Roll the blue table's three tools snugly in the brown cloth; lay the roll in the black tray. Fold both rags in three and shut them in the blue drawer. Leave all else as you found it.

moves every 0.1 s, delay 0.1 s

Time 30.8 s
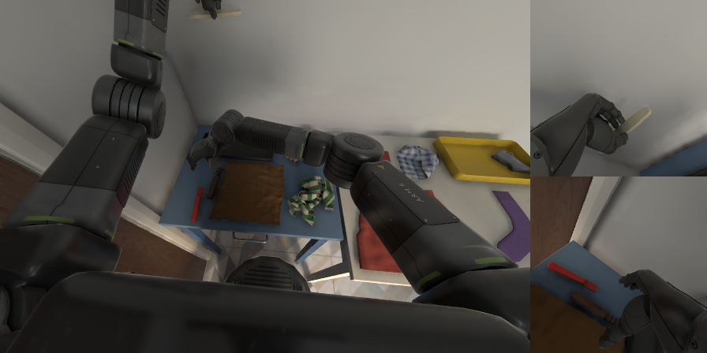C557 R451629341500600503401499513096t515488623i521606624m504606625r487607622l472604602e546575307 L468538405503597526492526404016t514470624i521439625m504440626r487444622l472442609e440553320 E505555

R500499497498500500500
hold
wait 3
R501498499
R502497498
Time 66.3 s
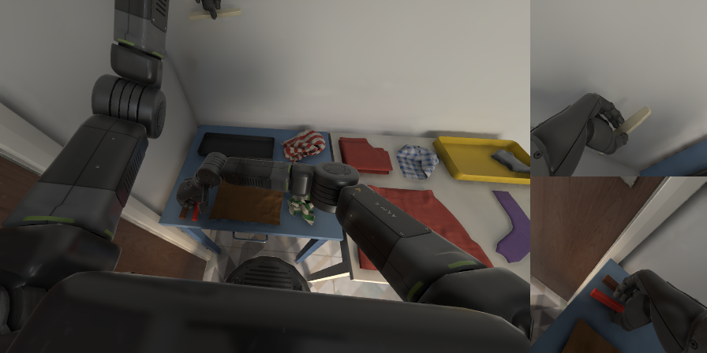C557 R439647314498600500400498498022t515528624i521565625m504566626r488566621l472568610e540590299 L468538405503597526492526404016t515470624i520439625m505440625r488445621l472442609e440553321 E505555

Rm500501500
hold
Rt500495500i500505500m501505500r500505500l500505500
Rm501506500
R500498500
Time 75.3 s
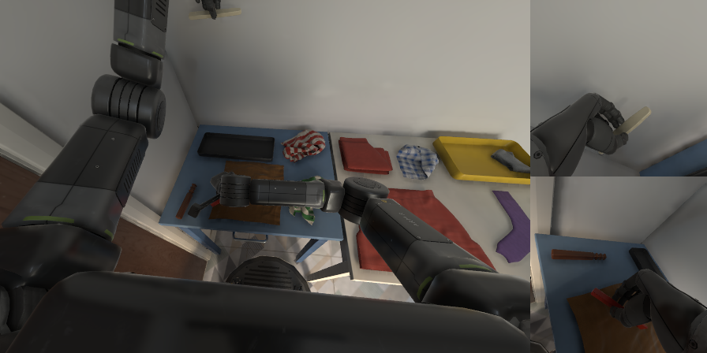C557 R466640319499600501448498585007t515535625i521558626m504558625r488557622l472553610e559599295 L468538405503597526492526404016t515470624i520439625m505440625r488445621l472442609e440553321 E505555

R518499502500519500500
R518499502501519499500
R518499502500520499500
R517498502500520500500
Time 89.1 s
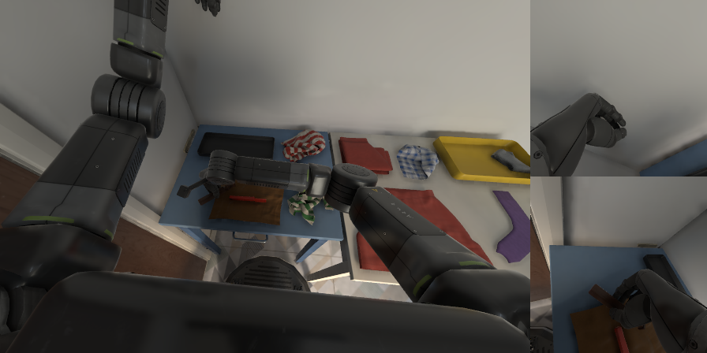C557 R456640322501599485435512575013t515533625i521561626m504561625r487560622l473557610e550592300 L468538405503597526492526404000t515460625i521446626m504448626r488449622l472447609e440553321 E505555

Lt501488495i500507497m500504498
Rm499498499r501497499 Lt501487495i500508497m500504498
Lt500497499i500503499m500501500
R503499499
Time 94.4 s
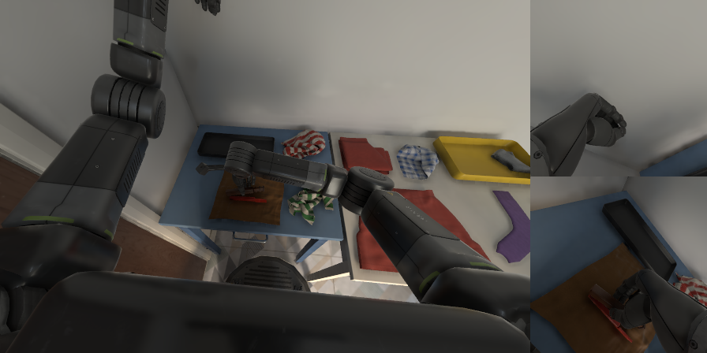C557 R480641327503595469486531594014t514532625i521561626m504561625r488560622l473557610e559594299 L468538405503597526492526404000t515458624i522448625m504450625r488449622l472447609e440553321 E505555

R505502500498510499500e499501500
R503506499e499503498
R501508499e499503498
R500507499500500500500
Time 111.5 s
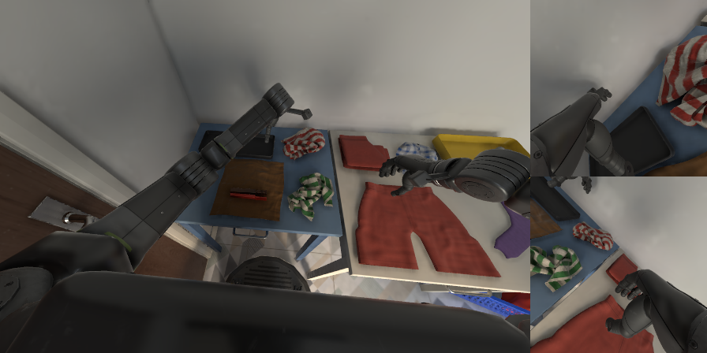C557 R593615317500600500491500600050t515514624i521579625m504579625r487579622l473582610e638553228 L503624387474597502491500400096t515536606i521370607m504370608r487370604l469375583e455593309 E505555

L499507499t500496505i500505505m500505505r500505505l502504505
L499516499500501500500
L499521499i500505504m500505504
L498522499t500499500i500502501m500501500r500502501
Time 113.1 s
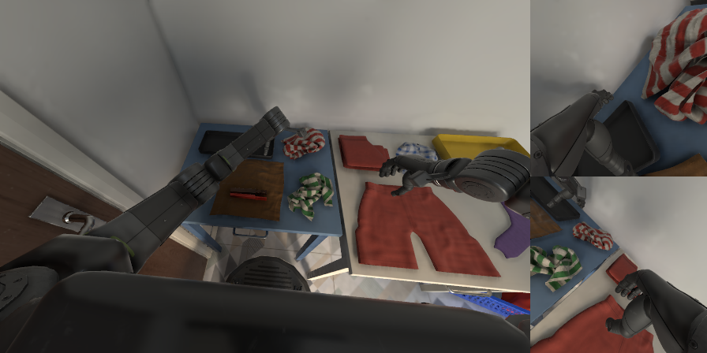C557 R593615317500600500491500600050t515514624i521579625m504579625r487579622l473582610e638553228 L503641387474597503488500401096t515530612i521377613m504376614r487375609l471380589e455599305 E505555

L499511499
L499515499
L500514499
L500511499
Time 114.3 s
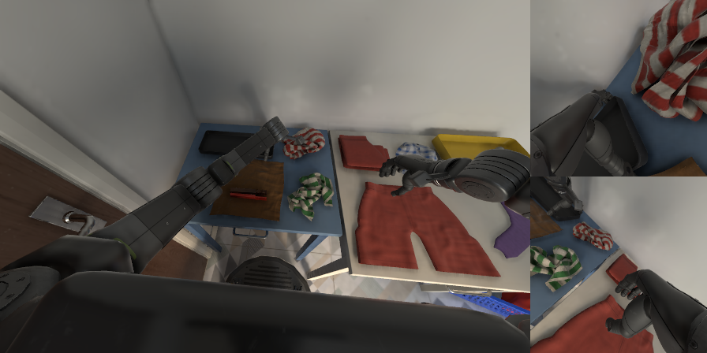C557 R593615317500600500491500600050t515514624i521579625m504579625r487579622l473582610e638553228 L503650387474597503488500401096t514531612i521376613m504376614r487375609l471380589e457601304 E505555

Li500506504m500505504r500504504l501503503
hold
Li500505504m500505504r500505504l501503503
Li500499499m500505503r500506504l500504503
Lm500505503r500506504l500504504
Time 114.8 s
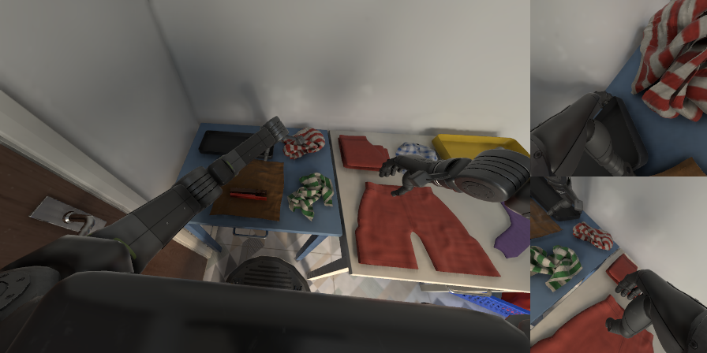C557 R593615317500600500491500600050t515514624i521579625m504579625r487579622l473582610e638553228 L503650387475597503488500401096t514531612i521380615m504382618r487380614l472383592e457600304 E505555

Lm500505503r500505503l500504503
Lt501494504i500505503m500501500r500501500l500504504
Lt501493504r500502501
Lt501493504i500505503m500501499
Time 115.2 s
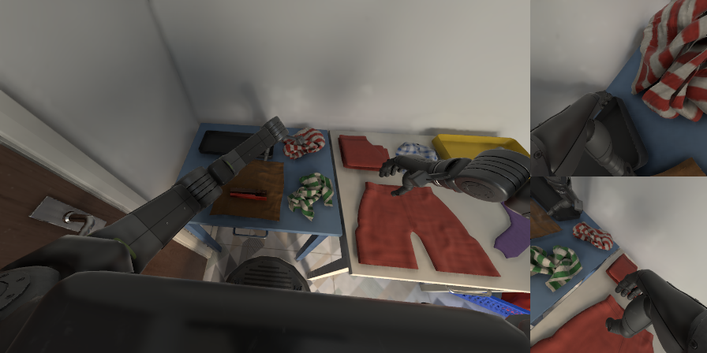C557 R593615317500600500491500600050t515514624i521579625m504579625r487579622l473582610e638553228 L503650387475597503488500401096t514530613i521381615m504383619r487383616l471389597e457600304 E505555

Lm500503500r500502501
Lt499497501i500507503m500505501r500504502
Li500508504m500506502r500505502
Lt499497501i500509504
hold
Lt498496502i500510505m500507502r501506502
hold
Lt498495502i500512505m500508502
hold
L499499500t498494502i500513505m501509502r501506502
L499496500
L499493500t497493503i500514506m500510503r500507503
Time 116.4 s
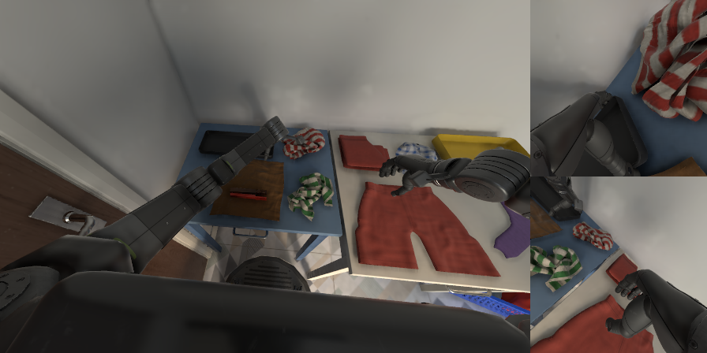C557 R593615317500600500491500600050t515514624i521579625m504579625r487579622l473582610e638553228 L503650387475597503488500401096t515524616i521380615m504382619r488382616l471390598e457600304 E505555

L499491500
L499490499t496491503i500515506m500511502
L499491499
L499491499t496490504i500516506m500511502r501508503
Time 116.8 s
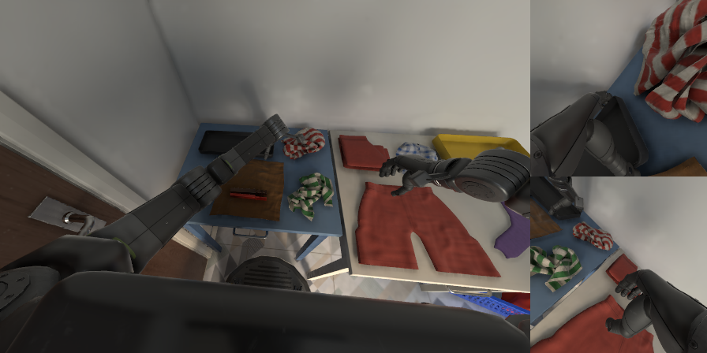C557 R593615317500600500491500600050t515514624i521579625m504579625r487579622l473582610e638553228 L503648387475597503488500401096t516524616i521381615m504383619r488383616l471390598e456600304 E505555

L499491500t495489504i500517507m500512503
L499490500
L499491499t495487505i501517507r500509503
L499494499
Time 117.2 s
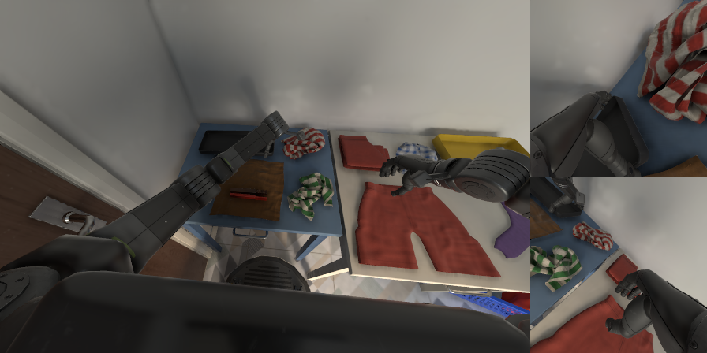C557 R593615317500600500491500600050t515514624i521579625m504579625r487579622l473582610e638553228 L503645387475597503488500401096t516524616i521381616m504383619r488383616l471390598e456600304 E505555

L499497499500500501500t494485505i501519507m500513503
hold
Lt494483506i501519507
hold
hold
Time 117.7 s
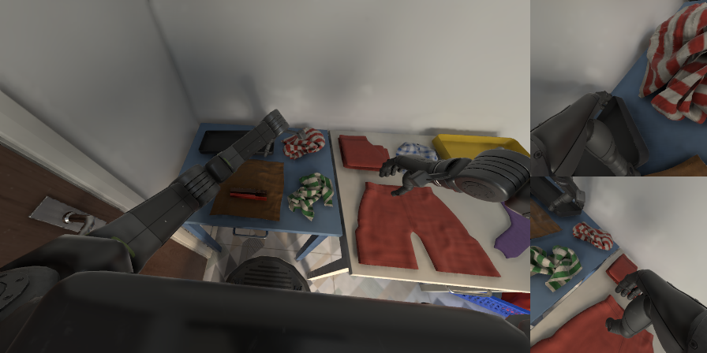C557 R593615317500600500491500600050t515514624i521579625m504579625r487579622l473582610e638553228 L503644387475597503488500401096t515525616i521382616m505383620r488384617l471390598e456599304 E505555

hold
L498487499500500497500
L497477499500500494500
L496470499500500491500e484498504
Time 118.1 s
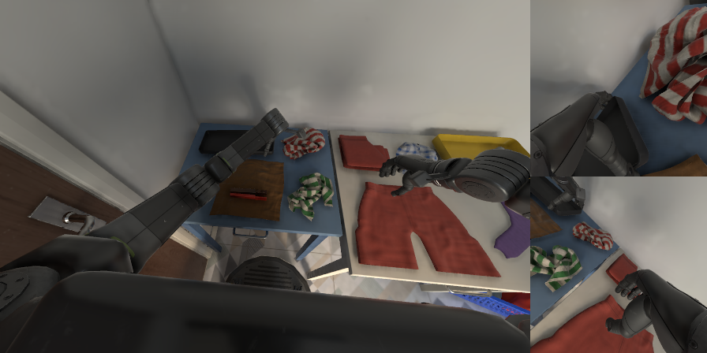C557 R593615317500600500491500600050t515514624i521579625m504579625r487579622l473582610e638553228 L503641387477597503488500401096t514526616i521382616m505384620r488384617l471390598e455600304 E505555

L497471498499500490500t496484505i501520507m499513502r500509503e485497504
L495471498499500490500
L495471499499500491500
L493472498499500491500
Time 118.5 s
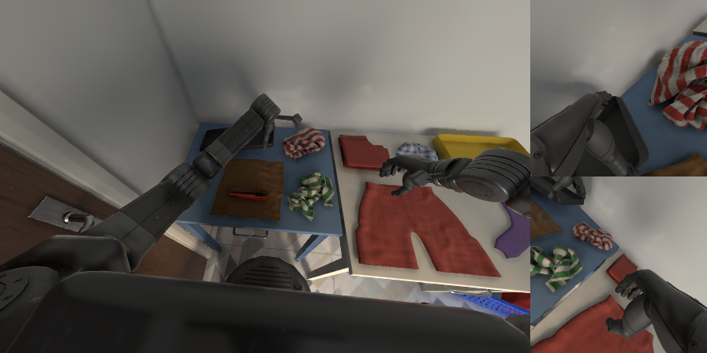C557 R593615317500600500491500600050t515514624i521579625m504579625r487579622l473582610e638553228 L502631386491600502488501401096t515525617i521382616m505383620r488384617l471390598e449599306 E505555

L493472499499500490500
L491473499499500490500
L491474499499500491500t496484505i501521507m499514502r500510503
L490474499499500491500
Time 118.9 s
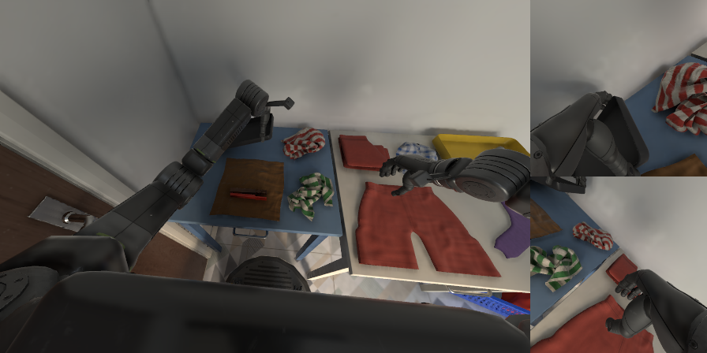C557 R593615317500600500491500600050t515514624i521579625m504579625r487579622l473582610e638553228 L500620386505600500488501401096t515525617i521382616m505383620r488384617l471390598e445599306 E505555

L490474499499500491500e484494503
L489474499499500490500e479491504
L487475499499500490500e480492503
L486476499499500490500
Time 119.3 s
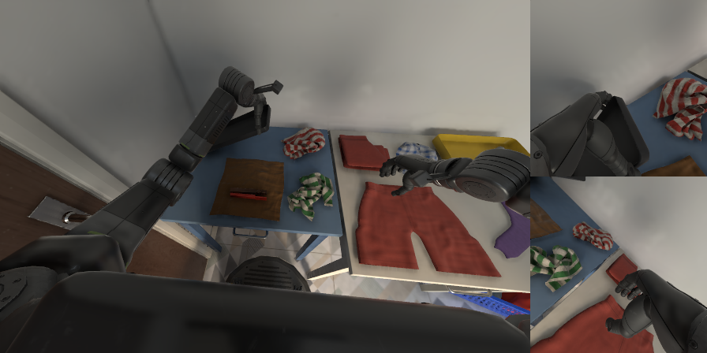C557 R593615317500600500491500600050t515514624i521579625m504579625r487579622l473582610e638553228 L497611386519598499488501401096t516525617i521382616m504384620r488384617l471390598e439597307 E505555

L486477499499500491500
L486477499499500491500
L485478500499500491500t494484505i502522507m500515503r501510503
L483478500499500490500
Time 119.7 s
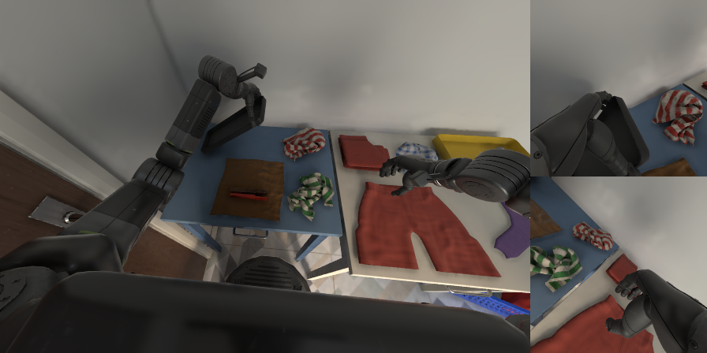C557 R593615317500600500491500600050t515514624i521579625m504579625r487579622l473582610e638553228 L492602386532595498489501401096t516525617i521382616m504384620r488384617l471390598e434596307 E505555

L484478499500500490500
L487476497500497489500
L491473495500494488500
L494471493500493487500
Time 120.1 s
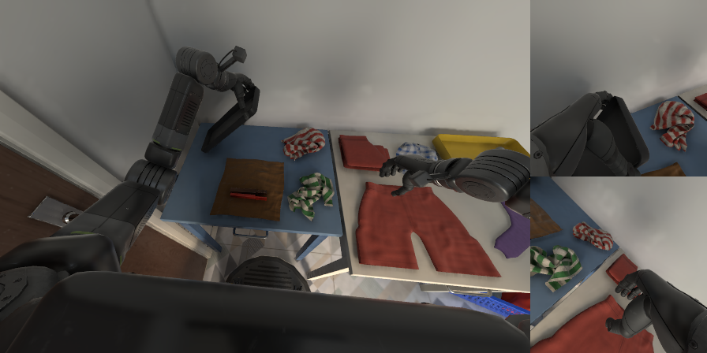C557 R593615317500600500491500600050t515514624i521579625m504579625r487579622l473582610e638553228 L488593385546589498491503400096t516525617i521383616m505384620r488384617l471390598e430596306 E505555

L495470493501493487500
L494470493501492487500
L494470493501492487500
L494472493500493487500
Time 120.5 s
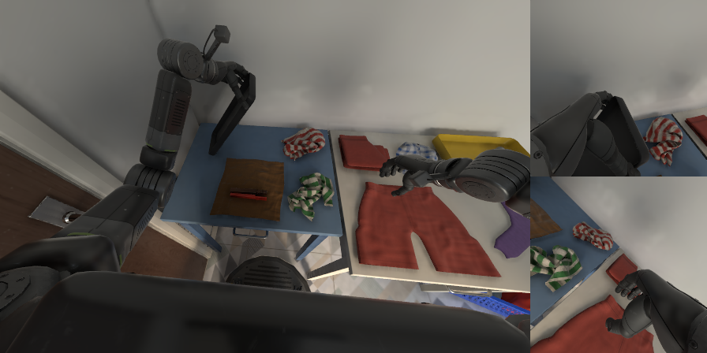C557 R594615317500600500491500600050t515514624i521579625m504579625r487579622l473582610e638553228 L486582383561579505502504400096t515525617i521383616m505384620r488384617l471390598e429597305 E505555

L495471493500493487500
L495471493501493487500
L494471492501492488500
L493478492502489490500
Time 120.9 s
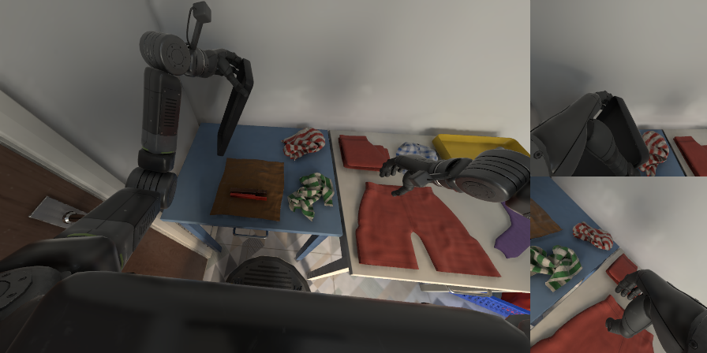C557 R594615317500600500491500600050t515514624i521579625m504579625r487579622l473582610e638553228 L485571381573567512513504401096t515525617i522383616m505384620r488384617l471390598e430599304 E505555

L491483491503486492500
L490488490504484494500
L490488490504484494500
L491489490504484494500
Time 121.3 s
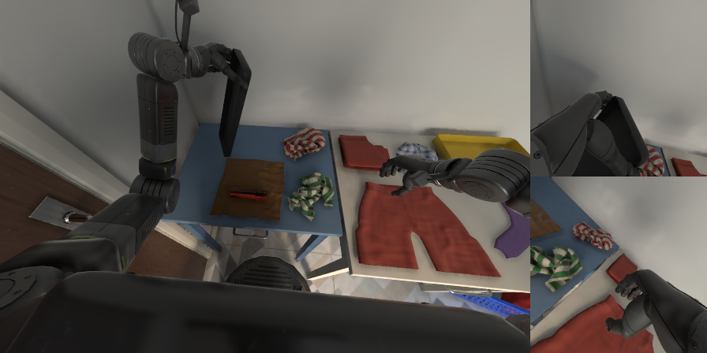C557 R594615317500600500491500600050t515514624i521579625m504579625r487579622l473582610e638553228 L482564379576558529532505405096t515525617i522383616m505384620r488384617l471390598e431602302 E505555

L491488491505484494500
L491488491505484494500e506508493
L491488491504484493500e500505495
L491488490504484493500e495502497
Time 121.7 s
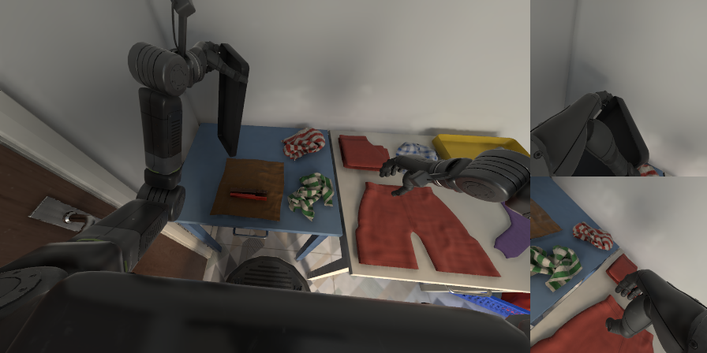C557 R593615317500600500491500600050t515514624i521579625m504579625r487579622l473582610e638553228 L479560376572549549552507415096t515525617i522383616m505384620r488384616l471390598e433606299 E505555

L491488490504484494500e499502499
L491488491504484494500e506502500
L491488491504484494500e505500502
L492488491504484494500e500497503
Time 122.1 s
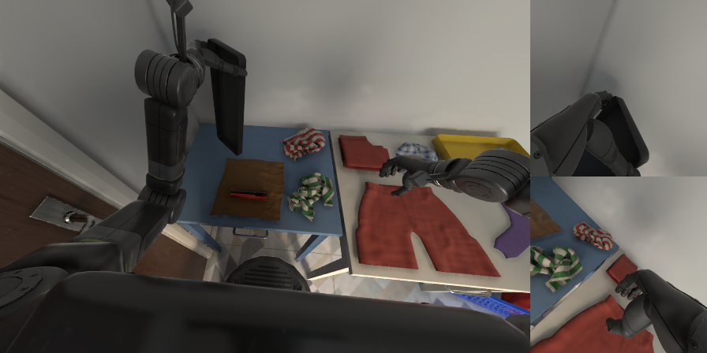C557 R593615317500600500491500600050t515514624i521579625m504579625r487579622l473582610e638553228 L476555373564539566570506429096t515525617i522383616m505384620r488384616l471390598e434607298 E505555

L492488492504485494500e502496504
L494492495502490496500e504498503
L497497497501496498500t496483505e503500501
hold
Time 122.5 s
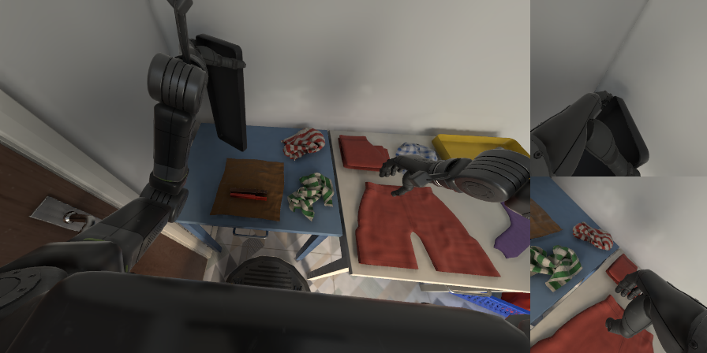C557 R593615317500600500491500600050t515514624i521579625m504579625r487579622l473582610e638553228 L473551371554532578582504442096t515525617i522383616m505384620r488384616l471390598e435606299 E505555

hold
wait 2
L499499500
hold
L499499500
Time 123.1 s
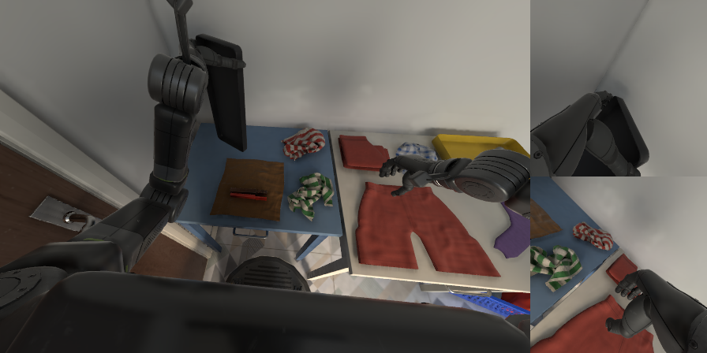C557 R593615317500600500491500600050t515514624i521579625m504579625r487579622l473582610e638553228 L473552371554532578582504442096t516524617i522383616m505383620r488384616l471390598e435606299 E505555

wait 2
B498500500
B492500500
L498499499 B482500500
B471500500
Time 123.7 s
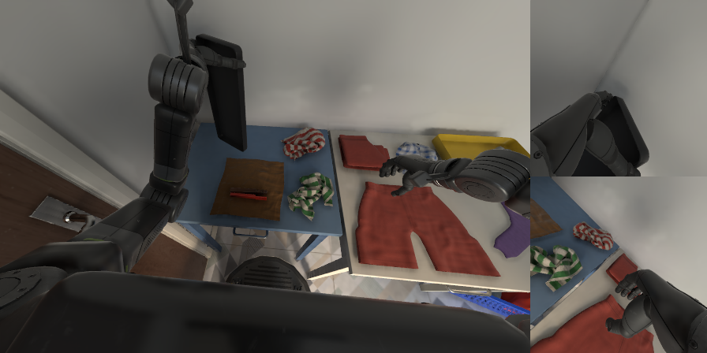C557 R593615317500600500491500600050t515514624i521579625m504579625r487579622l473582610e638553227 L473552371554533578582503442096t516524617i522383616m505383620r488384616l471390598e435606298 E505555

B462500500
B454500500
B447500501
B441500501
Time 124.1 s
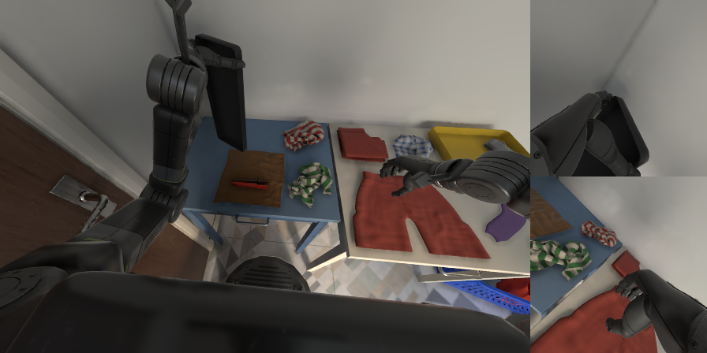C557 R593615316500600500492500600050t515514624i521579625m504579625r487579622l473582610e638552227 L473551371554532578581504442096t516524617i522383616m505383620r488384616l471390598e434606298 E505555

B436500500
L499498498500500499500 B434500500
Li500522507r501511504 B432500500
B431500501
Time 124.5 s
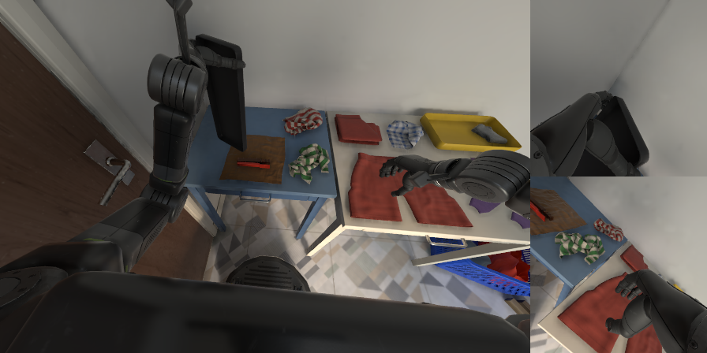C557 R593615317500600500491500600050t515514624i521579625m504579625r487579622l473582610e638553228 L473552371554532578582503442096t516524617i522383616m505383620r488384616l471390598e435606299 E505555

B431500500
B434500500
B439500500
B444500501
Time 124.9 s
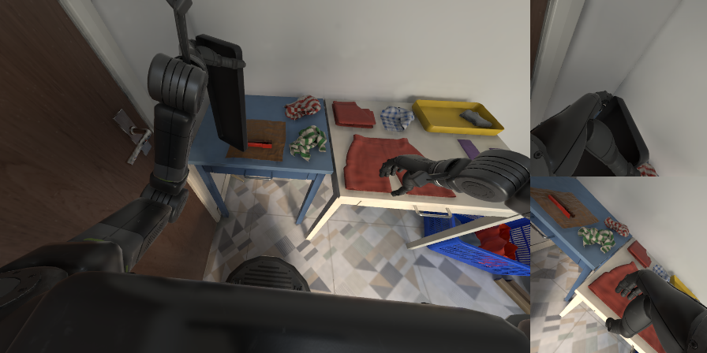C557 R593615317500600500491500600050t515514624i521579625m504579625r487579622l473582610e638553229 L473551372554532578582503442096t516524617i522383616m505383620r488384616l471390598e435606300 E505555

B451500501
B458500500
L499500502 B468500500
B476500500
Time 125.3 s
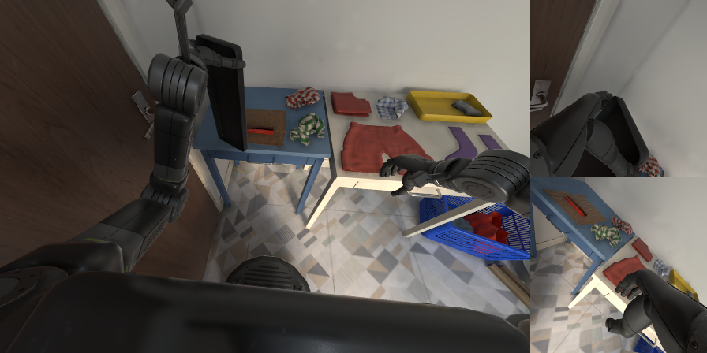C557 R593615318500600500491500600050t515514624i521579625m504579625r487579622l473582610e638553229 L473551372554532578582503442096t516524617i522383616m505383620r488384616l471390598e435606300 E505555

B486500500
hold
hold
hold
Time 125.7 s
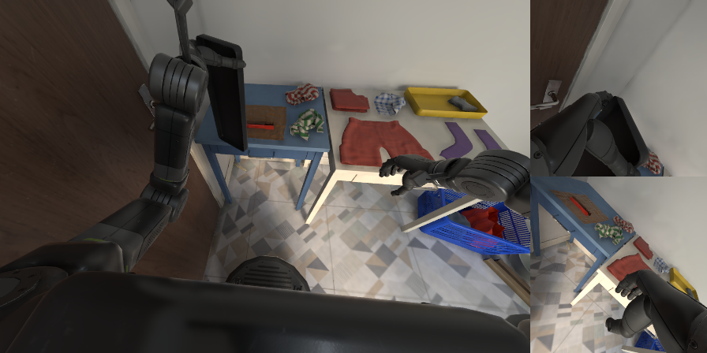C557 R593615318500600500491500600050t515514624i521579625m504579625r487579622l473582610e638553229 L473551372554532578582503442096t516524617i522383616m505383620r488384616l471390598e435606300 E505555

hold
hold
Li499522507m500515503r501512504
hold
